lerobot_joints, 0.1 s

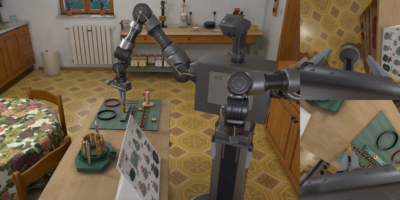R joints 7 141 -69 128 -21 16 112, 144 -614 224, -1 0 -100, -20 -98 0, 8. L joints 118 12 -105 90 -81 27 166, 538 108 300, 0 1 -100, 0 -100 -1, 110. Torso joints 764. Base. Camera 1411 260 932, -80 -43 -42, -47 88 -2
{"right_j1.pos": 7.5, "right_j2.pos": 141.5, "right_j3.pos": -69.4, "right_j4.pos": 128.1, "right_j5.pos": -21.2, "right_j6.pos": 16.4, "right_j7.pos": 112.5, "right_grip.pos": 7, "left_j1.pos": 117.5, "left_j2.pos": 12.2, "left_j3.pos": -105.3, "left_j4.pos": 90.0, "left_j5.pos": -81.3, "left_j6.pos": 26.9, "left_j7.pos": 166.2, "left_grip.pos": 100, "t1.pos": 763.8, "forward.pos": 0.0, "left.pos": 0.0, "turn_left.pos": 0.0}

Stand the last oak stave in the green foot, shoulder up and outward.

{"right_j1.pos": 7.4, "right_j2.pos": 138.8, "right_j3.pos": -56.7, "right_j4.pos": 125.5, "right_j5.pos": -29.4, "right_j6.pos": 19.7, "right_j7.pos": 125.2, "right_grip.pos": 0, "left_j1.pos": 117.6, "left_j2.pos": 12.2, "left_j3.pos": -105.2, "left_j4.pos": 90.1, "left_j5.pos": -81.4, "left_j6.pos": 26.9, "left_j7.pos": 166.4, "left_grip.pos": 100, "t1.pos": 763.4, "forward.pos": 0.0, "left.pos": 0.0, "turn_left.pos": 0.0}
